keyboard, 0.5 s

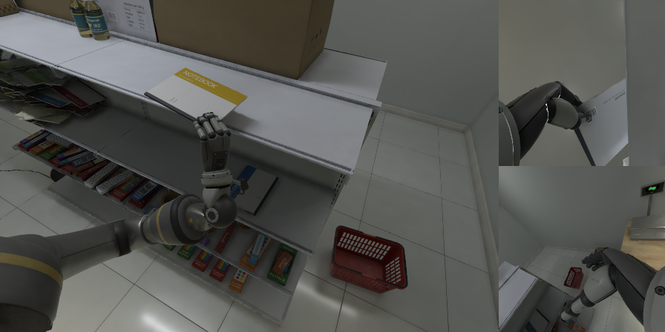R 58 155 -23, 8 49 87, 93 28 -24, 81, tips 13 -10 103, 18 89 104, 3 90 105, -11 90 102, -24 88 86. L -72 323 468, -42 -25 87, -33 94 11, 0, tips 15 -35 104, 18 -46 107, 2 -42 104, -11 -39 102, -23 -40 92. Camera 1691, 3 70 71, 100 -5 0

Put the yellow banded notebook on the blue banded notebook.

L> d1 s119 e6 thumb -1 0 0 middle 0 1 -1
